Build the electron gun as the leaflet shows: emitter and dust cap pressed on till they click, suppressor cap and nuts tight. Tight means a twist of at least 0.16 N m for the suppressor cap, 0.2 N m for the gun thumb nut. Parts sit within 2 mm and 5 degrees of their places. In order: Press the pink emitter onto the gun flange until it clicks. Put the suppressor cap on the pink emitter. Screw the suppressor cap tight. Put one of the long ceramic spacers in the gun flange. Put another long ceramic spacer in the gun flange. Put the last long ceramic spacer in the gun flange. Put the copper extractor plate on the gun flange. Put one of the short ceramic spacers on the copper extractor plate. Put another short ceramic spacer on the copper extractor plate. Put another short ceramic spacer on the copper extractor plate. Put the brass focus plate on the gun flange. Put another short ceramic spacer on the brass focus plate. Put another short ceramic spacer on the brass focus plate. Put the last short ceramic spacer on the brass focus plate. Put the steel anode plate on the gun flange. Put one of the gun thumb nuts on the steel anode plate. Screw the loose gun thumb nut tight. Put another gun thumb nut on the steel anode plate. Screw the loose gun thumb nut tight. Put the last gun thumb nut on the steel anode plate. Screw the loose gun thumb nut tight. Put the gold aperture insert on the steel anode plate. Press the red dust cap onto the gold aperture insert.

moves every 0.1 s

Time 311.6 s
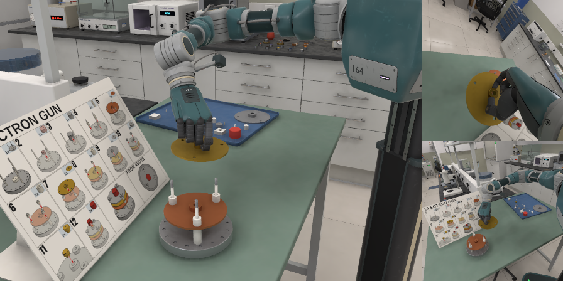C525 R493596452501600500537499407011t516528607i518563609m506545563r490543556l478542551e504544551

hold
R501498497
R500498483500496500500
R499498469500492500500e485500467
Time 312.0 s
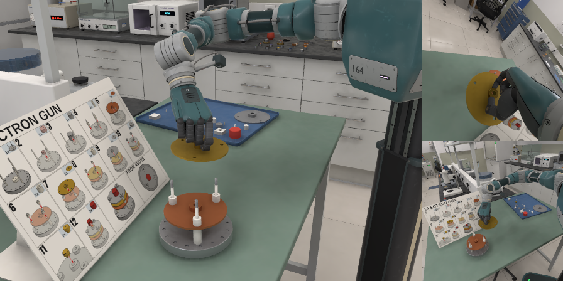C525 R492596450500600500539499408011t516528607i518562609m506545563r490543556l478542551e502544549

R498499462500490500500
R498498462500490500500
R499498465500490501500
R499498468500489501500
